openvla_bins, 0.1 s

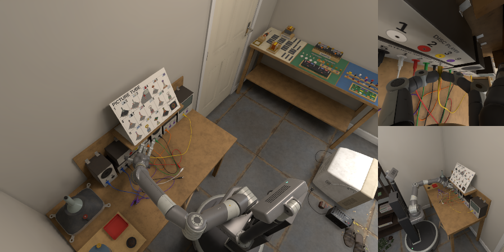R -323 178 1485, -18 -37 91, 50 -83 -24, 4, tips 0 -17 159, 30 126 156, 0 10 161, -30 127 155. Camera 1460, 7 -59 -81

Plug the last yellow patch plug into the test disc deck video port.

126 127 129 128 128 128 0 128 128 128 128 128 128 128 128 128 128 128 128
